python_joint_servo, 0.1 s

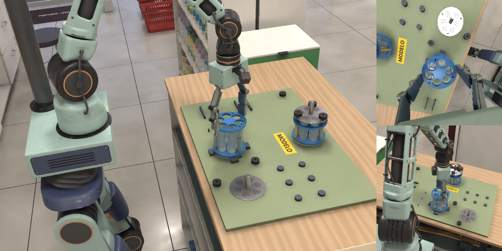R joints -16 21 -21 120 11 41 48, 435 -17 133, 0 0 -100, -86 -50 0, 98. Torso joints 438. Base. Camera 148 -1032 832, 13 82 -56, 98 -20 -7
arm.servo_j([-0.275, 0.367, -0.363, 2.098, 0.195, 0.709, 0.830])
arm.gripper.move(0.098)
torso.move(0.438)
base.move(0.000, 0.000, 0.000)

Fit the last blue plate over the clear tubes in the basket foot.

arm.servo_j([-0.278, 0.373, -0.359, 2.103, 0.199, 0.699, 0.832])
arm.gripper.move(0.089)
